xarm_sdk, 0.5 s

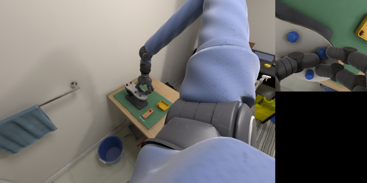R 509 -628 164, 0 0 -100, -96 -30 0, 1, tips 0 -15 159, 15 17 161, -15 1 155. Base. Head -50 44. Camera 108 -72 848, 46 -55 -70, -76 -65 0
arm.set_servo_cartesian([509.2, -628.2, 164.2, -180.0, -0.1, -72.8])
arm.set_gripper_position(7)
arm.move_thumb(0.0, -15.0, 159.4)
arm.move_index(15.2, 16.9, 161.3)
arm.move_middle(-15.2, 0.5, 155.3)
base.move(0.0, 0.0, 0.0)
head.move(-49.7, 44.0)

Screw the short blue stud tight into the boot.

arm.set_servo_cartesian([515.2, -630.2, 163.4, -180.1, -0.1, -130.0])
arm.set_gripper_position(0)
arm.move_thumb(0.0, -2.9, 151.8)
arm.move_index(15.2, 2.6, 154.7)
arm.move_middle(-15.2, 0.2, 155.2)
